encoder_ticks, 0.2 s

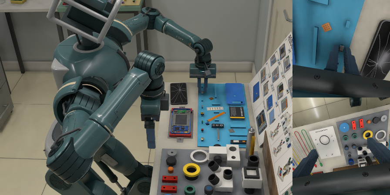R joints 150 75 -109 126 -53 112 -124, 270 -306 327, 0 0 -100, -1 100 0, 110. L joints 69 70 -82 110 -101 81 -50, 405 341 27, 0 0 -100, -100 0 0, 13. Torso joints 334. Base. Camera 397 -1193 1061, -13 81 -57, 99 11 -6
3754,2903,810,3484,1443,3324,632,110,2828,2848,1114,3295,899,2969,1477,13,334,0,0,2048

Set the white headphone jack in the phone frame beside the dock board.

3754,2903,810,3484,1443,3324,632,110,2826,2847,1113,3294,897,2967,1477,14,334,0,0,2048
